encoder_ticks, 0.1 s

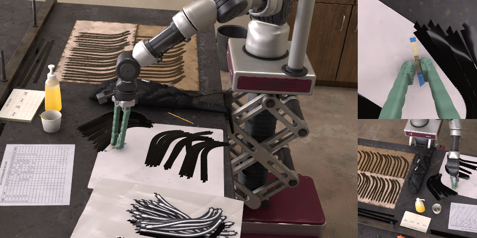R joints -63 68 -41 81 58 43 140, 531 411 20, 10 8 -99, 66 -75 0, 8. Torso joints 193. Camera 400 1936 1037, -3 -86 -52, -100 -1 7
1330,2822,1581,2975,2709,2541,3645,8,193

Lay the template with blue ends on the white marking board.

1333,2830,1585,2967,2711,2541,3647,0,193
